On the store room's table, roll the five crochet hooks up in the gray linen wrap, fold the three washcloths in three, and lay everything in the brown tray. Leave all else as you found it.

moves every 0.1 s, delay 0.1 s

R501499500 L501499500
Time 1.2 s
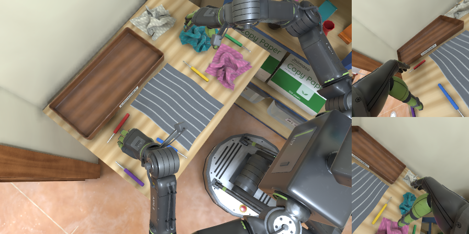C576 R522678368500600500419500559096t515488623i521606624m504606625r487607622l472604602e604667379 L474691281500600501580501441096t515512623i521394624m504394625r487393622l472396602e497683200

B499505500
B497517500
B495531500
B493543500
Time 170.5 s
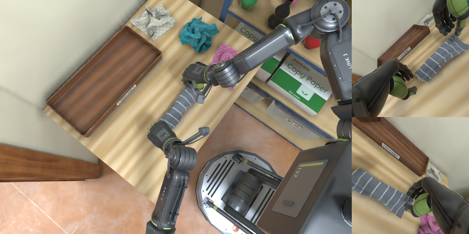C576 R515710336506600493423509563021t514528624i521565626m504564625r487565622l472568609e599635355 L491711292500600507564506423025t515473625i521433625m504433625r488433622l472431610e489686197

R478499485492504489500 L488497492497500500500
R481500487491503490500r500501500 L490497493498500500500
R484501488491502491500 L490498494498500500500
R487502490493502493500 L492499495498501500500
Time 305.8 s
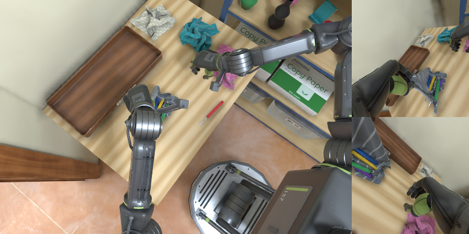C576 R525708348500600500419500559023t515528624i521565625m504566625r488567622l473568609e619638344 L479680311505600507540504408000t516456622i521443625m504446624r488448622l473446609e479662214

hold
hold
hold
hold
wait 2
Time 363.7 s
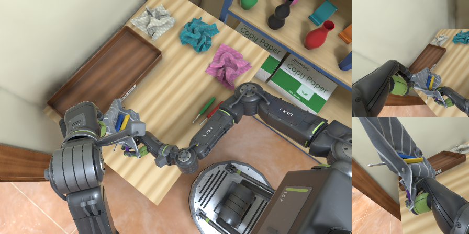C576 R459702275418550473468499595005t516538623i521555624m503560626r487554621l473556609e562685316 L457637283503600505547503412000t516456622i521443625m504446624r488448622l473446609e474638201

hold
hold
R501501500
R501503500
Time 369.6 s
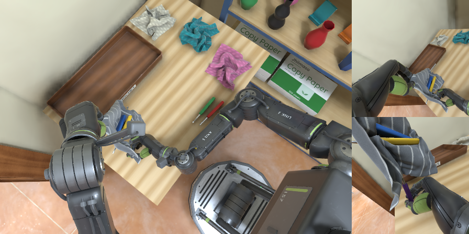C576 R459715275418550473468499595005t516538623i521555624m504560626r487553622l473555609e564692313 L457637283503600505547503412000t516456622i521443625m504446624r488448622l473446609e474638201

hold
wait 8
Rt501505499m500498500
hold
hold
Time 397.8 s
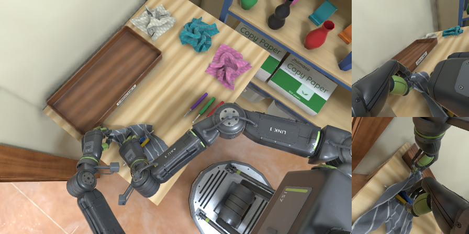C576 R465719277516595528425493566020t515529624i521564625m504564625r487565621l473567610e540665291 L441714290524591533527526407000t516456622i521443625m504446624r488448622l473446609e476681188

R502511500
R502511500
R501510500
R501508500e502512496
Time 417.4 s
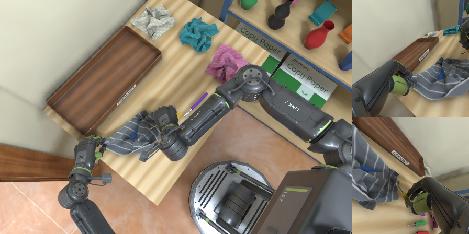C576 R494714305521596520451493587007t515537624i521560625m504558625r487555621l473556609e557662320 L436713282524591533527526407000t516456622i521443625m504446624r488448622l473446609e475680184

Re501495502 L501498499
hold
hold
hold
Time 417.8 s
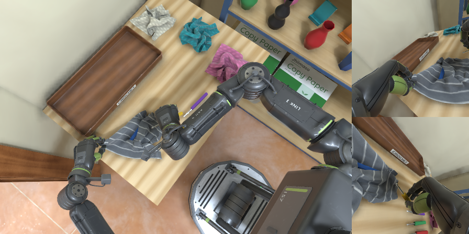C576 R495714305521596520451493587007t515537624i521560625m504558625r487555621l473556609e557661321 L436713282524591533527526407000t516456622i521443625m504446624r488448622l473446609e475681183

hold
hold
R507499507500498500500e506493507
R512499513500495500500e513488514
R517500519500493500500t501505499i500495499r500499500l500499500e521489520
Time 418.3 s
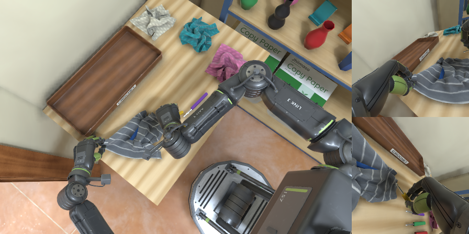C576 R496714307521596520450493586007t515537624i521560625m504558625r487555621l473556609e558660322 L436713282524591533527526407000t516456622i521443625m504446624r488448622l473446609e475680183

R520503522499491499500e526495522
R522504525499490499500e532497524
R523506526500490499500i499495498m500498500r500499500e533499522
R523509526500490499500e534499520
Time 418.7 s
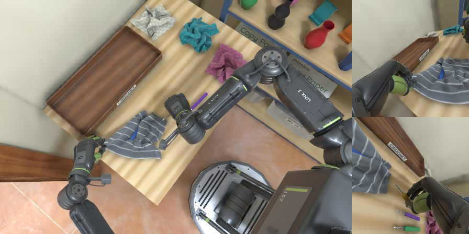C576 R504716317519596522438494579007t515537624i521560626m504558625r487554621l473556609e569656331 L436713282524591533527526407000t516456622i521443625m504446624r488448622l473446609e475680183

R523512525500491499500e536507518
R520514522500492500500t502506498i500495499l500499500
R516518518500494500500
R512518514500495500500
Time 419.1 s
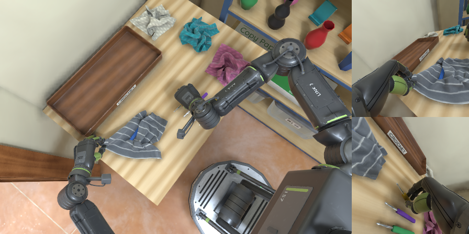C576 R513722327517595525429495570006t516537624i521560626m504557625r487553621l473555609e584658339 L436713282524591533527526407000t516456622i521443625m504446624r488448622l473446609e475680184

R509515510500497500500
R506508505
R503502501500500501500
R502501500t499508498i500493498m500500501
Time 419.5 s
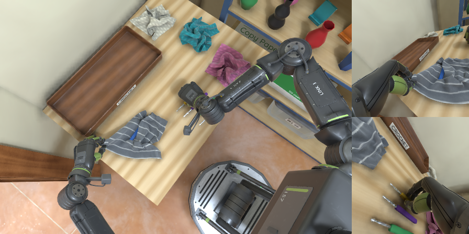C576 R515726330516595525426495567006t517537624i521560626m504557624r487553621l473555609e590661341 L436713282524591533527526407000t516456622i521443625m504446624r488448622l473446609e475680184

Rt499509497
Rt499507498i499494498
Rt500502499i499498499m501500500
Rt500498500i500501500m500501500r500501500l500501500
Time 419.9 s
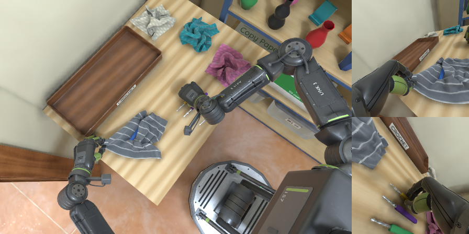C576 R515726330515595526426494567006t516537624i521560626m504557625r487553621l473555609e590661341 L436713282524591533527526407000t516456622i521443625m504446624r488448622l473446609e475680184

Rt500496500i500503500m500503500r500504500l500504500
Rt500495500i500505500m499506500r500506500l500506500
Rt499492500i500506499m500509501r500512500l499512500
Rt499494500i500503499m500510501
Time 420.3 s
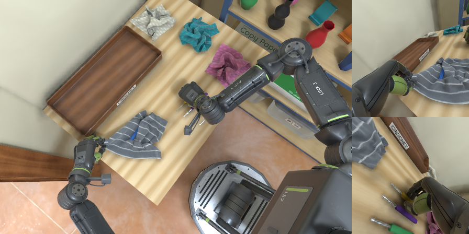C576 R516727330516595525426494567014t516533624i521564626m504560624r487558621l473559609e590661341 L436713282524591533527526407000t516456622i521443625m504446624r488448622l473446609e475680184

Rl500507500
Rm500501500
hold
R500497499
R500495499
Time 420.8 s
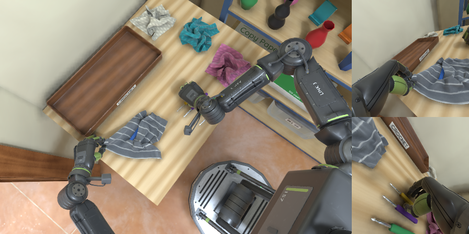C576 R516727330516596525426494567023t515528624i521566625m504567625r487566621l473568609e590661341 L436713282524591533527526407000t516456622i521443625m504446624r488448622l473446609e475680184

R500493498
hold
hold
hold
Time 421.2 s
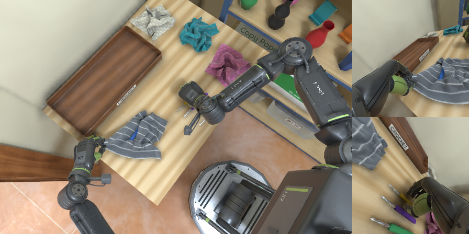C576 R515725330516596525426494567023t515528624i521566625m504566625r487566621l473568609e590660341 L436713282524591533527526407000t516456622i521443625m504446624r488448622l473446609e475680184

R500490499499499501500
R499481497498499502500
R496475493496500503500
R491475489495501504500e496489500
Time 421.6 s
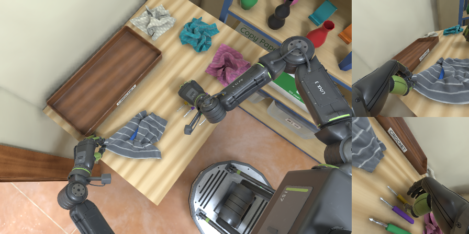C576 R515722329514596524426494567023t515528624i521566625m504566625r487566621l473568609e591659341 L436713282524591533527526407000t516456622i521443625m504446624r488448622l473446609e475680184

R483479483495502505500e485490496
R476485477495504505500
R470488474495505505500
R468492473495506504500
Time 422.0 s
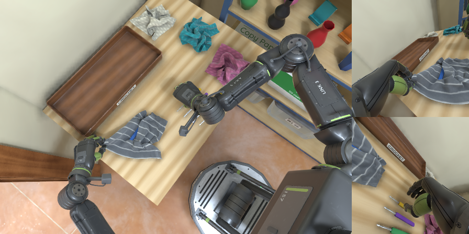C576 R508713322508598516428494569023t515528624i521566625m504566625r487566621l473568609e585655340 L436713282524591533527526407000t516456622i521443625m504446624r488448622l473446609e475680184

R467494473495506504500
R468495473495506504500
R469496474495506504500e468503479
R470499476496506503500e470502478
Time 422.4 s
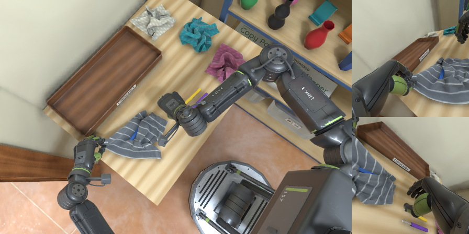C576 R491711309503600507436496577023t515528624i521566625m504566625r487566621l473568609e568658330 L436713282524591533527526407000t516456622i521443625m504446624r488448622l473446609e475680183

R471501479497505503500e473503478
R475504481497505502500e477505479
R479504485497504501500
R484504488497503501500
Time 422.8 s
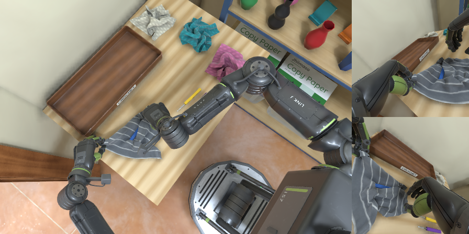C576 R479712300501600502442499582023t515528624i521566625m504566625r487566621l473568609e557659321 L436713282524591533527526407000t516456622i521443625m504446624r488448622l473446609e475680183

R492501494
R499500498500501501500
hold
hold
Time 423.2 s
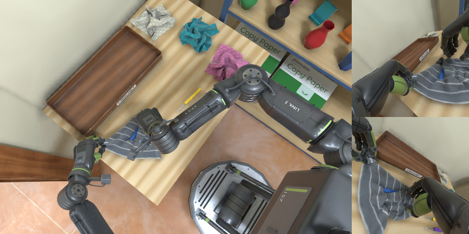C576 R475713298500600500444500583023t515528624i521566625m504566625r487566621l473568609e555660319 L436713282524591533527526407000t516456622i521443625m504446624r488448622l473446609e475680183

R502501499i500501500m500501500r500499500
R504505497501500501500t500504499i500498499m501500500r500498500l500498500
R505508495t500502500i500497500m500497500
R506510495501500501500t500502500i500499500m500499500r500498500l500497500
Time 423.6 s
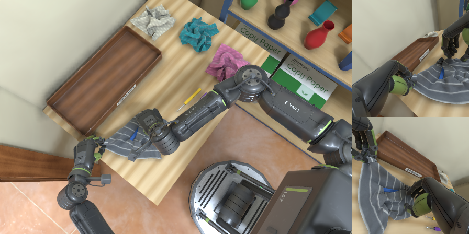C576 R476714297499600501444499583023t515528624i521566625m504567625r487565621l473568609e555661319 L436713282524591533527526407000t516456622i521443625m504446624r488448622l473446609e475680183

R506511495501500501500t499501501i500499501m500497501
R506513496502500501500t500501500i500501500m500501500
R505514497t500506499i500497500m500499500
R505514498t500501500i500499500
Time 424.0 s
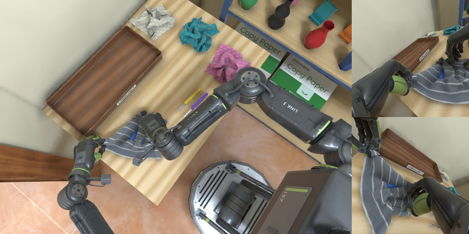C576 R478719295498600503444496583019t515531624i521564625m504564625r487563621l473565609e555664318 L436713282524591533527526407000t516456622i521443625m504446624r488448622l473446609e475680183

R504513499t500504499i500497499m500498499
R503513499t500497501i500499500m500498500e500503499
R502510500t500501500i500499500m500499500e500503499
R502506500t500505499i500497500r500495500l500496500e500504499
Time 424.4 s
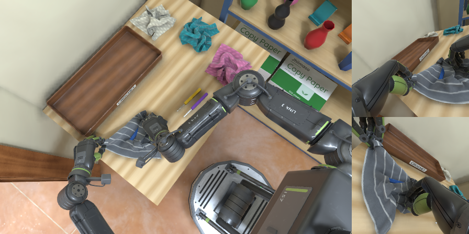C576 R479726294498600503444496583014t515533624i521562625m504563625r487563621l473565609e556667318 L436713282524591533527526407000t516456622i521443625m504446624r488448622l473446609e475680183

R502504500t501509498i500496499m500499500
Rt500507498r500495500l500496500
Rt500502500l500497500
Rt500498501i500500501r500498500
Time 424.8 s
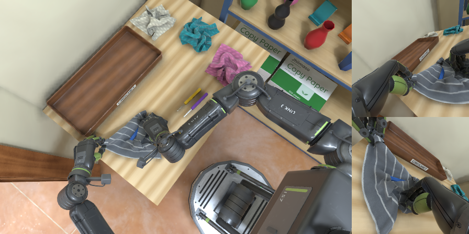C576 R479728294498600503444496583005t516540622i521559624m504562625r487559621l473561609e556668318 L436713282524591533527526407000t516456622i521443625m504446624r488448622l473446609e475680183

Rt499491502i500504501m500501500r500505500l500505500
Ri500504501
Rt499492501
Rt500494501
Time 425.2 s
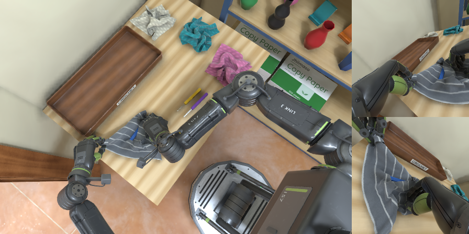C576 R479728294498600503444496583014t515533624i521562625m504563625r487562621l473565610e556668318 L436713282524591533527526407000t516456622i521443625m504446624r488448622l473446609e475680183

hold
R504500500
R508500499t500497501
R511500497
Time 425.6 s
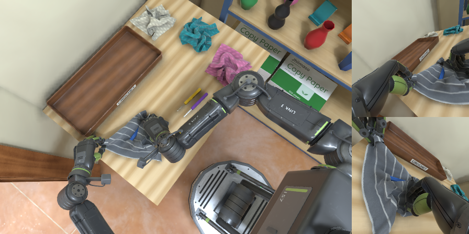C576 R480728294498600503444496583016t515531624i521562625m504563625r487563621l473565610e556668318 L436713282524591533527526407000t516456622i521443625m504446624r488448622l473446609e475680183

R512500497
R514500497
R515500497
R516500496
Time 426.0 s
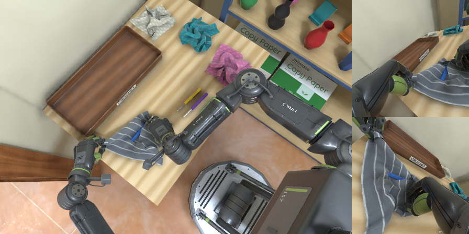C576 R485728293498600503444496583017t515530624i521562625m504563625r487563621l473565610e558668320 L436713282524591533527526407000t516456622i521443625m504446624r488448622l473446609e475680183

R516500496
R515500496
R515500496
R514500496t499499500e504499504
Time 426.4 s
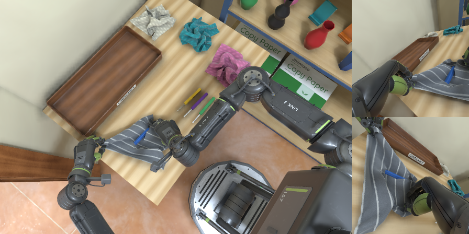C576 R491727291498600503444496583017t515530624i521562625m504563625r487563621l473565610e561669322 L436713282524591533527526407000t516456622i521443625m504446624r488448622l473446609e475681183

R513500497e503498503
R511500498
R509500498t499499501
hold
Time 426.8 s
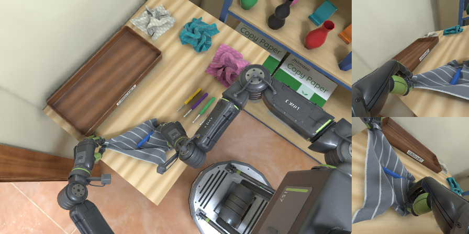C576 R495728290498600503445496583016t516531624i521562625m504563625r487563621l473565610e562669323 L436713282524591533527526407000t516456622i521443625m504446624r488448622l473446609e475680184

R503500500
hold
Rt498497500
hold
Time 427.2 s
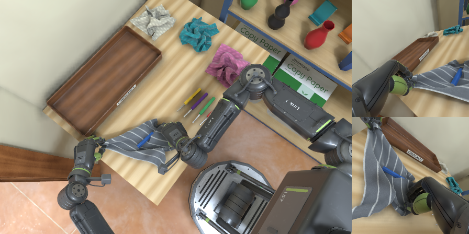C576 R496727290498600503445496583015t516533625i521562625m504563625r487563621l473565610e562669324 L436713282524591533527526407000t516456622i521443625m504446624r488448622l473446609e475680184

Rt497496500
hold
hold
R501494500t498496501
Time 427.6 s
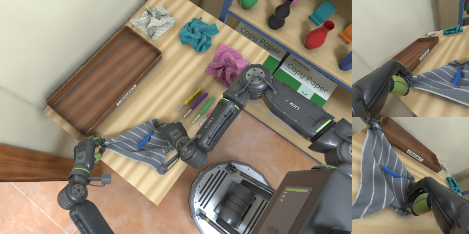C576 R496728290498600503445496583016t515531624i521562625m504563625r487563621l473565610e562669324 L436713282524591533527526407000t516456622i521443625m504446624r488448622l473446609e475680184

R500487500t498495501i500502500m500501501r500501500l500501500
R497479501t500498500
R494477501500499500500t501500499m500501500r500502500l500502500
R489477503499498500500t501502499
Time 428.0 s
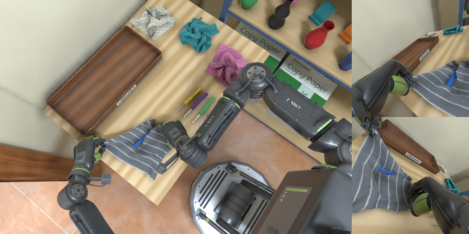C576 R495722290498600503444496583021t514528625i521564625m504564626r487564621l473566610e562667324 L436713282524591533527526407000t516456622i521443625m504446624r488448622l473446609e475680184

R484480506499497500500t501501500i500501500m500501500r500502500
R481484508499496499500e496487499
R480488509499495499500t501499500i500501500m500501500
R483491508499496500500m500501500
